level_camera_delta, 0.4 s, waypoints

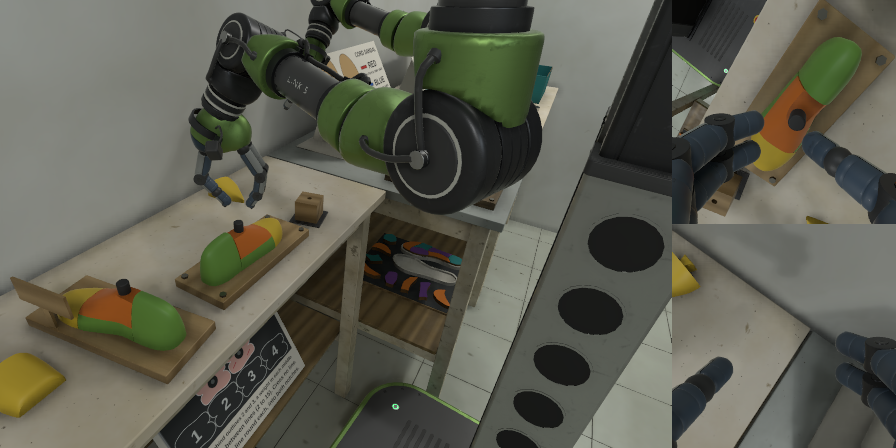R -108 289 1046, -49 86 11, -16 -21 96, 70, tips 0 -44 146, 12 43 147, -12 43 147. L -145 339 600, 14 99 1, -99 14 0, 27, tips 0 21 144, 12 -22 146, -12 -23 147. Base. Camera 1312, 3 54 84, 100 -5 0

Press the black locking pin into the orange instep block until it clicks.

R500500500500500500501t500500500i500500500m500501500 L530440479501500505552t500528502i500474500m500475500 B500500500
